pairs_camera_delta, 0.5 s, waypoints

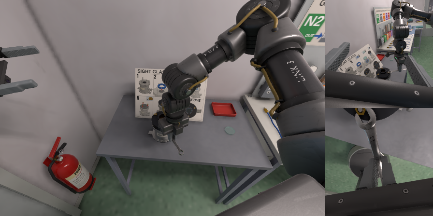R 43 128 588, 0 73 68, 89 -30 33, 12. L -340 -109 350, 94 -26 22, 33 85 -41, 110. Base. Camera 635, 0 -73 -68

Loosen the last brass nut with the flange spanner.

R: position x=+9 y=-12 z=-20 rotation rx=+0.0 ry=+0.0 rz=-0.1 grip=-12 | L: position x=+0 y=+0 z=+0 rotation rx=-0.2 ry=-0.5 rz=+0.2 | base forward=+0 left=+0 turn_left=-0.1
